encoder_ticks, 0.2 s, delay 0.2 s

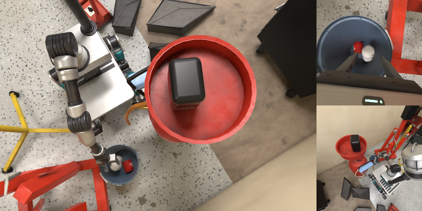R joints 22 105 1 52 -5 5 4, 573 -215 262, 29 -11 -95, -36 -93 0, 86. Torso joints 25. Camera 624 166 1963, -14 7 -99, 51 86 -1
2294,3240,2057,2640,1988,2108,2098,86,25

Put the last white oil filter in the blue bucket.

2291,3018,2051,2907,1993,2067,2101,86,25
